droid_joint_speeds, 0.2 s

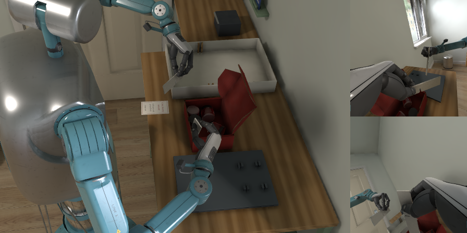R joints 0 36 -15 109 137 -35 -31, 404 -119 1069, -2 100 -7, 92 5 38, 0, tips 15 39 124, 20 53 125, 5 52 125. L joints 80 55 -85 101 123 -46 -20, 442 126 1077, -29 -40 -87, -58 80 -18, 0, tips 15 -40 124, 22 -52 126, 5 -54 125. Torso joints 390. Base. Camera -10 -899 2049, 27 63 -73, 92 -38 1

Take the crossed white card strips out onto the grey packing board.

[-0.14, -0.62, 0.16, -0.33, 0.40, -0.36, -0.25, 1.00, 0.000, 0.000, 0.000, 0.000, 0.000, 0.000, 0.000, 0.000, 0.000, 0.10, -0.54, 0.11, -0.29, 0.20, -0.36, -0.45, 1.00, 0.000, 0.000, 0.000, 0.000, 0.000, 0.000, 0.000, 0.000, 0.000, 0.001, 0.000, 0.000, 0.00]
